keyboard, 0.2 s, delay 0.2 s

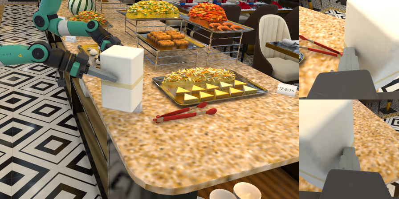R -103 372 887, 92 37 12, 6 16 -98, 0. L -55 371 1023, 65 37 -66, -65 -17 -74, 0. Base. Camera 1359, 2 45 89, 100 -5 0

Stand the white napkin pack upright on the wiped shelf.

B -6 0 1.0
